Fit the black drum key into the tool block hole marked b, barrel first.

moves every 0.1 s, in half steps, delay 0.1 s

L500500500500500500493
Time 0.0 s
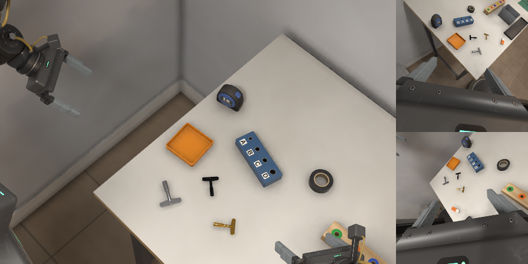C559 R561795361463565566593526526110e553756262 L440798451573568489488497401110e410695444

L508502497496498502500
L518506494490494505487
L533510487483488512500
L549516482477484516493
L560520479474480518500
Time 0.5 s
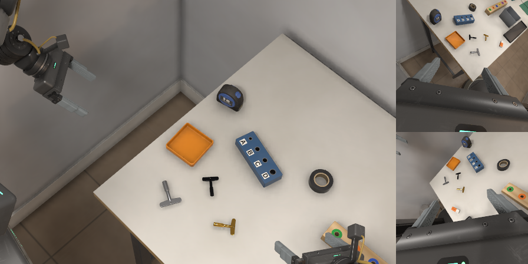C559 R561795361463565566593526526110e553756262 L446800449569571487496485401090e419696440

L562522478472478519494
L563524480474478520500
L563524480474478520493
L566526478474476520500
L568528478476476520494
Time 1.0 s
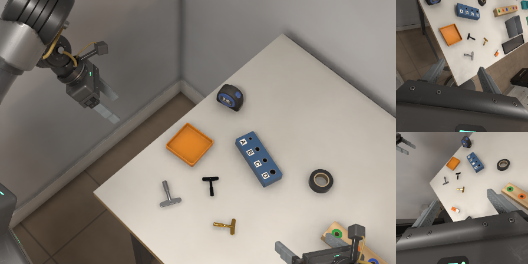C559 R561795361463565566593526526110e553756262 L462806444558579481519464409077e439701428

L568530478476476520500
L566530478478476520493e564534452
L566532478478476522500e566542450
L566534478478476522494
L566534478480474522500
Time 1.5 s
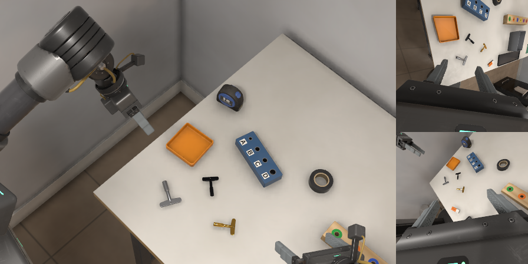C559 R561795361463565566593526526110e553756262 L479814438547585475545453424058e454710416

L565536480480474522493
L563536480480474522500
L563538480482474524493e536546477
L559538481482474524500e536550475
L556538479484472524494e527548488
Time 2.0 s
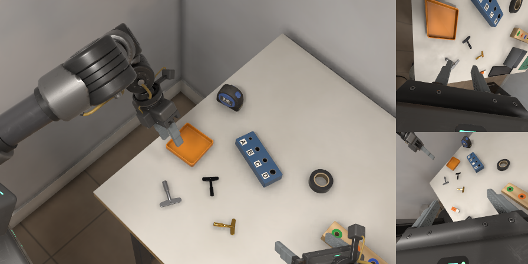C559 R561795361463565566593526526110e553756262 L495824433535589470569454445044e463720410

L555538481484472524500e518542498
L553540481484472525493e518548502
L547540484484474525500e518556504
L545542484486474525495e517560509
L541542484488472525500e513558511
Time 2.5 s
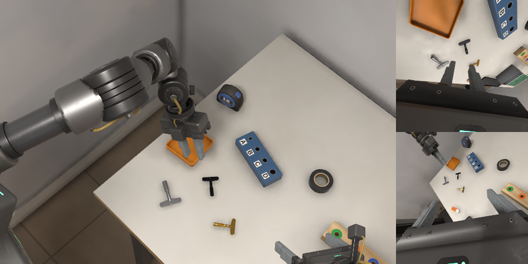C559 R561795361463565566593526526110e553756262 L508834428522591464589466469026e468733411

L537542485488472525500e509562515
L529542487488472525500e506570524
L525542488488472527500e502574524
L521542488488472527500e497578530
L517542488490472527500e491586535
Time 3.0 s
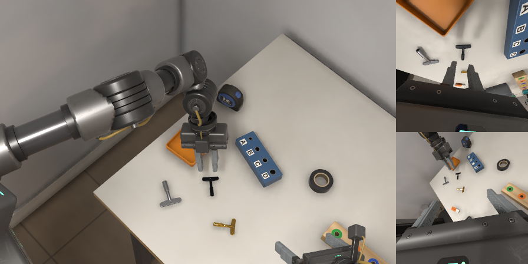C559 R561795361463565566593526526110e553756262 L516845424510591459599487495026e469751416

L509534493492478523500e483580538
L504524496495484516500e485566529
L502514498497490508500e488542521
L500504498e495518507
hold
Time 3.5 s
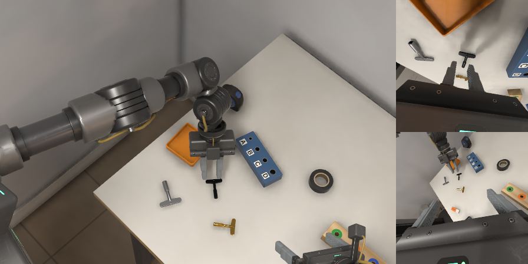C559 R561795361463565566593526526110e553756262 L517850423504590456600500508026e466765423

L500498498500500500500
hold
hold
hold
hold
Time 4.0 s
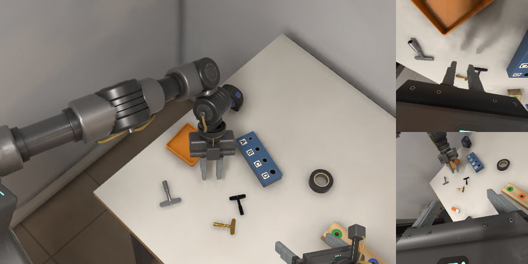C559 R561795361463565566593526526110e553756262 L517850423503590456600500508026e466765423

L513498491502496500497
L530496479504490498494
L549492464504486496500
L562492456504482496497
L568498454505480493500
L563508460505478493500
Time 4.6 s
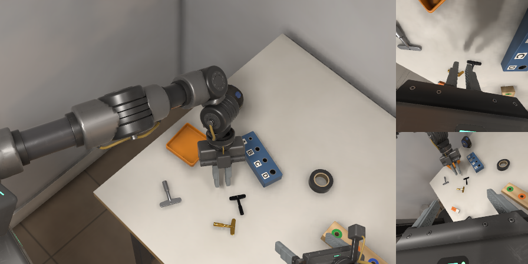C559 R561795361463565566593526526110e553756262 L528849415510591459598497519017e470764415

L544516472503482494500
L523520484502486496500e510510477
L508514495e505508486
Le501504494
hold
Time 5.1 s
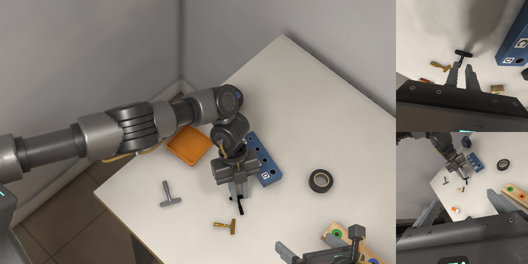C559 R561795361463565566593526526110e553757262 L536852410518591463595493530017e472766410

hold
hold
L498510496
L499520494e498518496
L499524494e496526500
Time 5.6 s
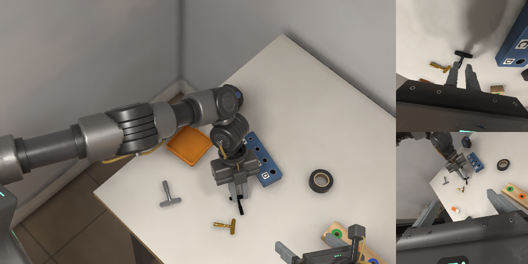C559 R561795361463565566593526526110e553757262 L536854410518591463595493530017e472767409

L502520496e494526503
L500518498e494520505
L500514498e496516502
L500508500e496510502
Le496510502
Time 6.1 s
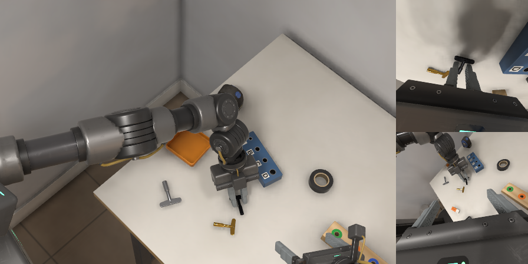C559 R561795361463565566593526526110e553756262 L536858409518591463595493530017e471772410

L502500500
hold
hold
L498500500500498500483
hold
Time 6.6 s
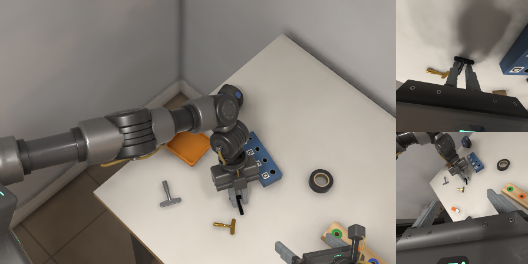C559 R561795361463565566593526526110e553756262 L536859409518591463595493530017e471773411

hold
hold
hold
hold
L500482502500508496500
L500464502499516492500
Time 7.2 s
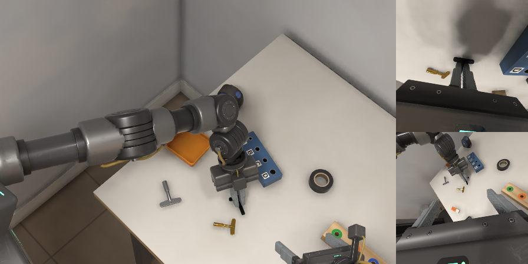C559 R561795361463565566593526526110e553756262 L536858409518591463595493530006e471772410

L503452506499524484500
L501454508498528480500
L503456512498530476500
L503460514500530474500
L506462518502528472500
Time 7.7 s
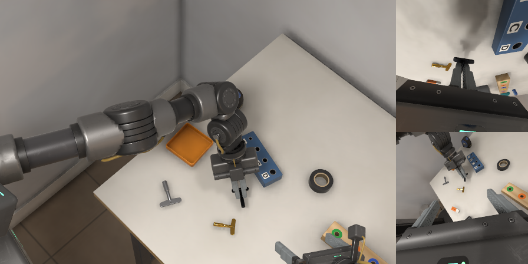C559 R561795361463565566593526526110e553756262 L536847411524587458597478509006e471765411

L506464522503526470500
L506470524505526469500
L508472525507524467500
L508476527509522467500
L509480529511520467500
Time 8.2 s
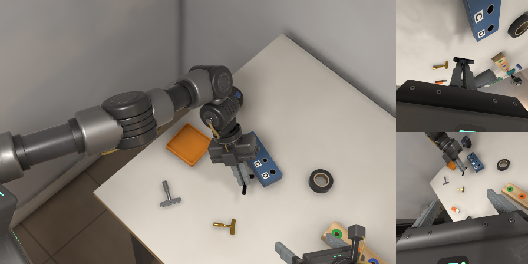C559 R561795361463565566593526526110e553756262 L538839417537581454587452486006e471760412

L509482531513518467500
L511484531515516467500
L511488531517514466500
L511492531519514468500
L509494531521514468500
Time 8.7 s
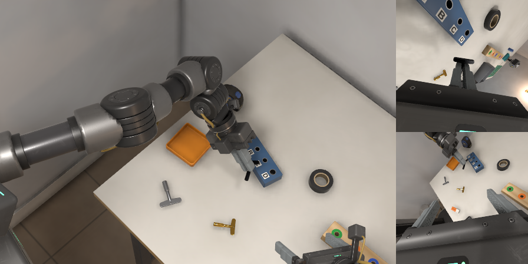C559 R561795361463565566593526526110e553756262 L541835424553574457566433466006e471758412

L509496531523512468500
L509498531523510470500
L511498529523510470500
L510500527526512472500
L508502527528510471500
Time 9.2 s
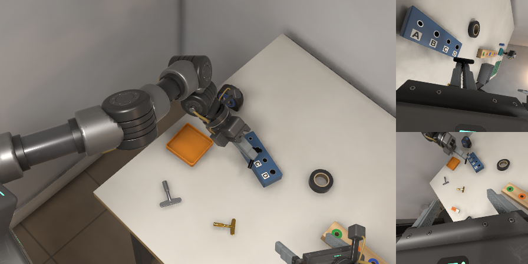C559 R561795361463565566593526526110e553756262 L544834432567565465542427446006e472759411

L508504527528510471500
L508506525528508473500
L508506523530508475500
L506506522530508475500
L506508520532508477500
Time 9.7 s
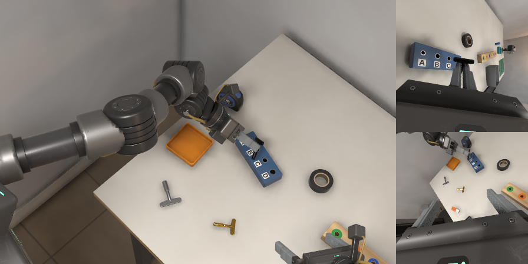C559 R561795361463565566593526526110e553756262 L546836439579555474520436426006e472763409

L506508520532508477500
L506508518532508477500
L503508516534508479500
L505508514534508481500
L505508512534508481500
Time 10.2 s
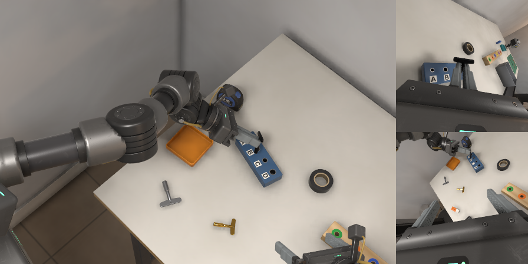C559 R561795361463565566593526526110e553756262 L547838443587545482503458409006e473768406

L503512510535508483500
L501510510537508483500
L501510508537508485500e499514492
L501512506535508485500e500514496
L500510504527506490500e498510500
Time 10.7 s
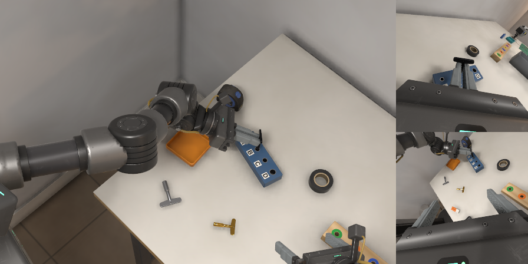C559 R561795361463565566593526526110e553756262 L548840446592536488492489401006e473773404

L500510502517504492500
hold
hold
L500498498500500500500
hold
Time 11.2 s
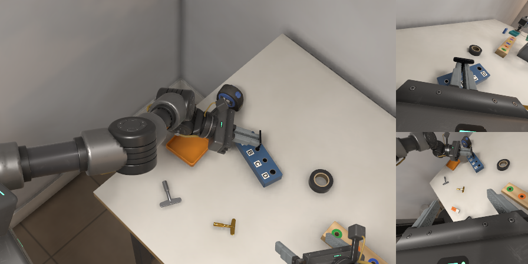C559 R561795361463565566593526526110e553756262 L548842446594533489489500401006e473774404

hold
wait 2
L498504500500500502500
L498508500
L498510500502500502500
L498508500
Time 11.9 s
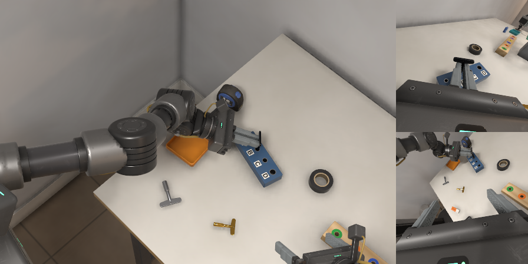C559 R561795361463565566593526526110e553756262 L548843446593534490489500401006e472775404

L500508500
L500508500
L500510500
L498510500
L500500500
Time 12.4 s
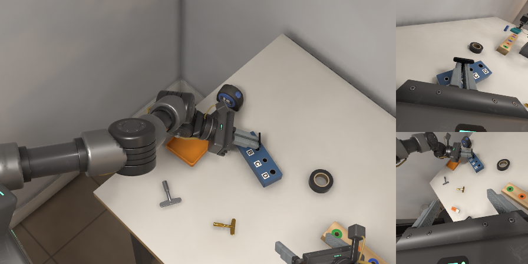C559 R561795361463565566593526526110e553756262 L548845446593535490489501401006e472776405

hold
hold
hold
hold
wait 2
L498498500
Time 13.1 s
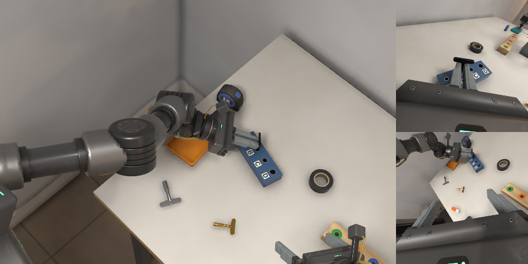C559 R561795361463565566593526526110e553756262 L548845446593535490489501401006e472776404

L498500500
L498504500
L500508500
L500510500
L500512500
L498512500
L498512500
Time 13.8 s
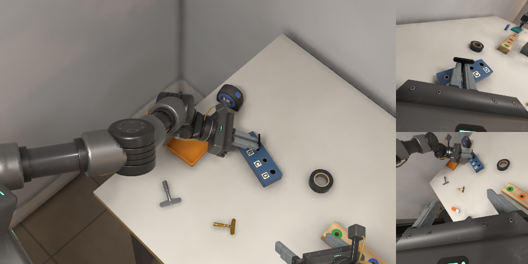C559 R561795361463565566593526526110e553756262 L548847446593535490489501401006e472777405

L500510500
L500510500
hold
hold
hold
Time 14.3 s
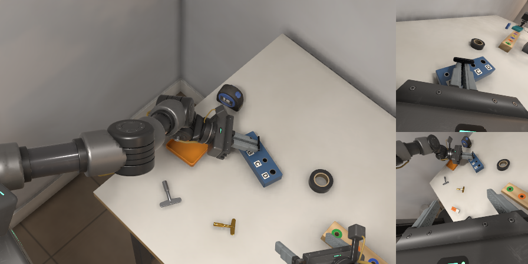C559 R561795361463565566593526526110e553756262 L548849446593535490489501401006e471779406

L500500500500500500524
hold
hold
hold
hold
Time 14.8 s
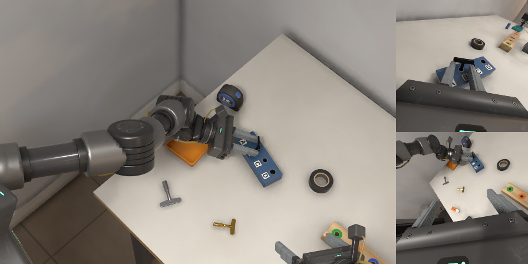C559 R561795361463565566593526526110e553756262 L548849446593535490489501401030e471779406

hold
L488496501
L468488503
L446468507e506478497
L432440508e505462510
L438422507e502452520
L460432504e500456522
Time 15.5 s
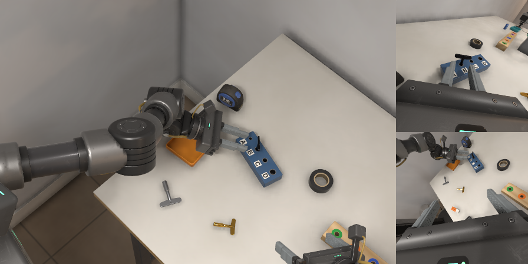C559 R561795361463565566593526526110e553756262 L537841447593535491490501401030e472772406

L482452502e498468518
Le499484512
L500492500
hold
hold
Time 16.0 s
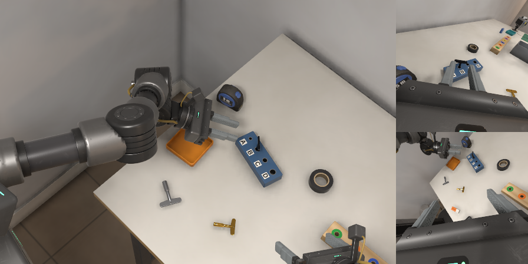C559 R561795361463565566593526526110e553756262 L533833448593535490489501401030e472767408

hold
hold
hold
hold
hold
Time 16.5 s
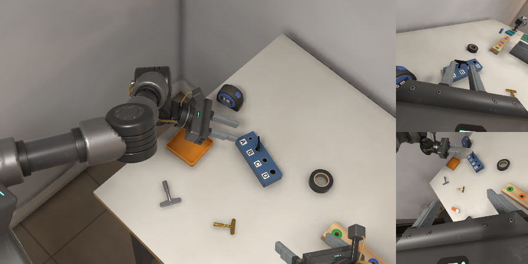C559 R561795361463565566593526526110e553756262 L533833448593535490489501401030e472768408

hold
hold
hold
hold
hold
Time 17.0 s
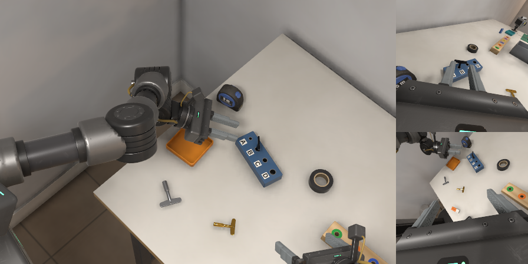C559 R561795361463565566593526526110e553756262 L533833448593535490489501401030e472768408

done
